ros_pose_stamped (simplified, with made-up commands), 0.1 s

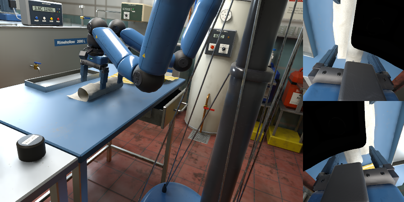R 462 -44 923, 12 1 -99, 99 -2 12, 94. L 467 75 923, 12 -1 -99, -99 3 -12, 94. Base. Camera -91 743 1194, 36 -86 -37, -90 -42 10
right_pose: {position: {x: 0.4623, y: -0.0441, z: 0.9227}, orientation: {x: 0.711, y: 0.701, z: 0.045, w: 0.037}}
right_gripper: {position: 0.0940}
left_pose: {position: {x: 0.4672, y: 0.0753, z: 0.9235}, orientation: {x: -0.697, y: 0.715, z: -0.046, w: 0.040}}
left_gripper: {position: 0.0939}
base: {forward: 0.0000, left: 0.0000, turn_left: 0.000}

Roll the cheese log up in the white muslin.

right_pose: {position: {x: 0.4671, y: -0.0446, z: 0.8921}, orientation: {x: 0.711, y: 0.701, z: 0.035, w: 0.030}}
left_pose: {position: {x: 0.4727, y: 0.0755, z: 0.8930}, orientation: {x: -0.697, y: 0.715, z: -0.037, w: 0.033}}
base: {forward: 0.0001, left: 0.0000, turn_left: 0.000}
